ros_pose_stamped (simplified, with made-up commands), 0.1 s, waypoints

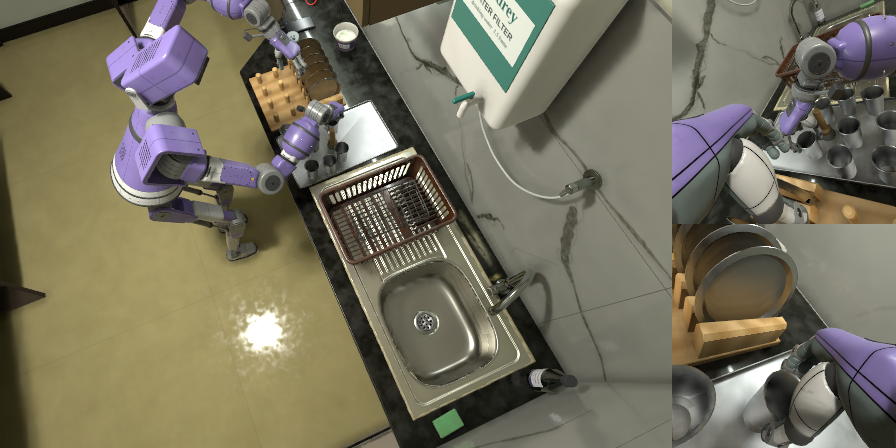R 622 -72 916, 0 0 -100, 82 57 0, 49, tips 15 13 125, 24 77 126, 7 77 126, -10 40 66. L 526 82 1097, -1 -9 -100, -64 77 -6, 63, tips 14 -8 125, 23 -86 126, 7 -86 126, -10 -41 66. Base. Camera 288 -969 2293, 12 33 -94, 92 -39 -2
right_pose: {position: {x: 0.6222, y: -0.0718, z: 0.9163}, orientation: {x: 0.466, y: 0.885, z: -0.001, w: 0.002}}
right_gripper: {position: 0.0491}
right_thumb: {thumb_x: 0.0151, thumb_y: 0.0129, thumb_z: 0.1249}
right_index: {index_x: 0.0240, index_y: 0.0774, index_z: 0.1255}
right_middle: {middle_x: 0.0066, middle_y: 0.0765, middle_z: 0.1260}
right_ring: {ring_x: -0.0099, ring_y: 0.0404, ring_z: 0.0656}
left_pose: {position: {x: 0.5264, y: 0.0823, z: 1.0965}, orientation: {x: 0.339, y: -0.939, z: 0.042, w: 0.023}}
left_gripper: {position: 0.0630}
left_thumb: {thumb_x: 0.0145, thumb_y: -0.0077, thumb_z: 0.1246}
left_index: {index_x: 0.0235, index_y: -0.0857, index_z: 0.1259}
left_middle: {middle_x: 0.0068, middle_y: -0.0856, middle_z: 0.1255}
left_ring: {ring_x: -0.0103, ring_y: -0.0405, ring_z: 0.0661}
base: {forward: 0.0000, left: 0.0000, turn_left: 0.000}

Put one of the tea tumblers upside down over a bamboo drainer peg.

right_pose: {position: {x: 0.6222, y: -0.0718, z: 0.9663}, orientation: {x: 0.466, y: 0.885, z: 0.001, w: 0.000}}
right_gripper: {position: 0.0321}
right_thumb: {thumb_x: 0.0160, thumb_y: 0.0300, thumb_z: 0.1226}
right_index: {index_x: 0.0226, index_y: 0.0669, index_z: 0.1247}
right_middle: {middle_x: 0.0056, middle_y: 0.0676, middle_z: 0.1236}
right_ring: {ring_x: -0.0099, ring_y: 0.0404, ring_z: 0.0626}
left_pose: {position: {x: 0.5411, y: 0.0760, z: 1.0925}, orientation: {x: 0.404, y: -0.902, z: 0.132, w: 0.083}}
left_gripper: {position: 0.0639}
left_thumb: {thumb_x: 0.0146, thumb_y: -0.0070, thumb_z: 0.1246}
left_index: {index_x: 0.0234, index_y: -0.0861, index_z: 0.1258}
left_middle: {middle_x: 0.0068, middle_y: -0.0860, middle_z: 0.1256}
left_ring: {ring_x: -0.0103, ring_y: -0.0405, ring_z: 0.0662}
base: {forward: -0.0001, left: 0.0000, turn_left: 0.000}
